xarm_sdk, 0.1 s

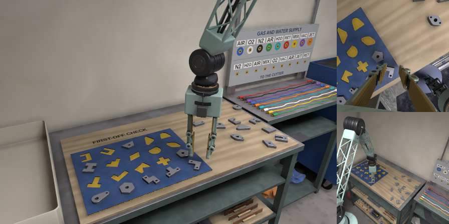R 219 -628 935, 0 0 -100, -73 69 0, 48. Base. Camera 714 -21 1485, -45 -77 -45, -86 51 0
arm.set_servo_cartesian([219.0, -628.0, 935.1, -179.8, -0.1, -133.3])
arm.set_gripper_position(232)
base.move(0.0, 0.0, 0.0)

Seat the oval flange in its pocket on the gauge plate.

arm.set_servo_cartesian([161.9, -635.3, 936.1, -180.0, 0.3, -124.3])
base.move(-0.1, 0.1, 0.0)
